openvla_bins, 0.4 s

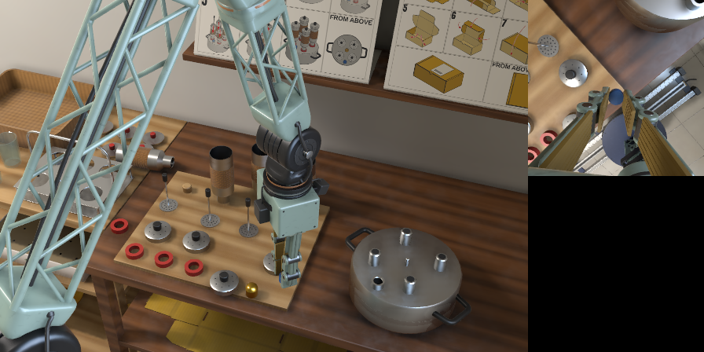R 45 196 1379, 1 76 65, 35 61 -72, 25. Camera 1145, 0 -76 -64

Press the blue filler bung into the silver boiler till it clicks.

174 117 108 127 84 93 20
